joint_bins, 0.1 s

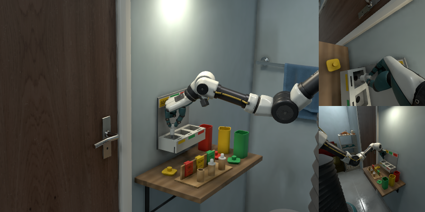R joints 35 14 72 8 -63 -25, 636 -382 181, 14 -34 -93, 97 25 5, 2, tips 15 34 124, 16 57 126, 7 45 63, -10 42 56, -22 42 51. Torso joints 452. Base. Camera 523 1442 753, 9 -96 -26, -100 -9 1

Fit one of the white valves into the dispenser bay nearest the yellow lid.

128 128 127 128 129 128 0 128 128 128 128 128 128 128 128 128 128 128 128 128 128 128 128 128 128 128
